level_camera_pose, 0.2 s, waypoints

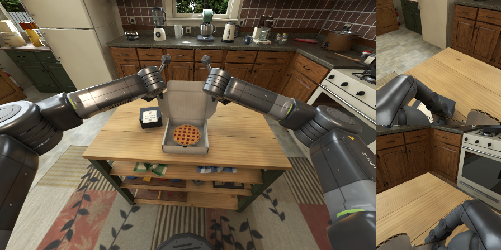R 128 331 531, -25 82 52, 90 0 44, 0, tips 11 43 123, 26 47 124, 6 62 125, -10 42 56, -22 42 51. L -129 332 545, 31 82 49, 84 0 -54, 0, tips 13 -41 122, 26 -47 124, 8 -61 126, -10 -43 55, -22 -41 51. Base. Camera 553, 1 69 73, 100 -1 0
R532583383475582552590500544000t500500500i500500500m500500500r500500500l500500500 L468583386531582549584500446000t500500500i500500500m500500500r500500500l500500500 B500500500

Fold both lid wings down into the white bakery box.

R530584379478582554592500538000t512524487i494489495m499484493 L470583382528582551587500451000t508478490i494510495m497516492r500501500l500500501
